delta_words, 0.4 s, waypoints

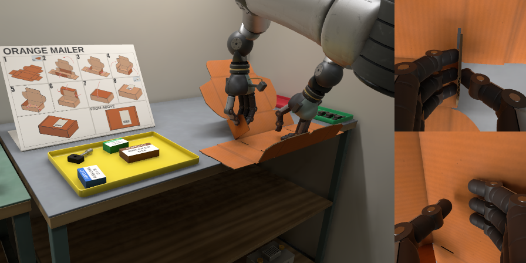R 300 341 1007, -35 88 33, 64 48 -60, 19, tips 0 -19 145, 23 18 147, 0 18 147, -23 18 147. L 143 300 968, 6 100 -7, -79 0 -62, 0, tips 0 7 141, 23 -9 145, 0 -9 144, -23 -8 144. Base. Camera 367, 2 33 94, 100 -5 0

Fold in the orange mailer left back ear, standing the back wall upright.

R right 1 down 9 near 1 tipaway 0 open 8t500500500i500510503m500507503r500508503 L right 18 down 15 near 25 tipaway 4 tipleft 4t500488494i500509496m500507497r500507498 B500500500
